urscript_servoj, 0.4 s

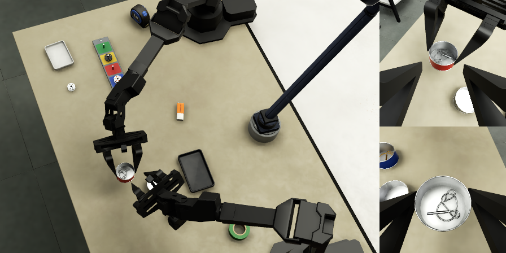R joints 44 50 47 37 53 116, 478 64 898, 4 71 -71, 100 2 8, 54. L joints 32 9 107 57 30 107, 449 131 959, 34 -70 -62, -89 -45 2, 44. Camera 612 678 2445, -21 -40 -89, -95 29 9
servoj([0.7621, 0.8661, 0.8203, 0.6443, 0.9311, 2.0286]) # right
rq_move(48) # right
servoj([0.5508, 0.1503, 1.8671, 0.9901, 0.5277, 1.8619]) # left
rq_move(86) # left

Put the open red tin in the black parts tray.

rq_move(66) # right
servoj([0.4374, -0.0215, 2.0137, 0.9976, 0.6205, 1.7953]) # left
rq_move(1) # left
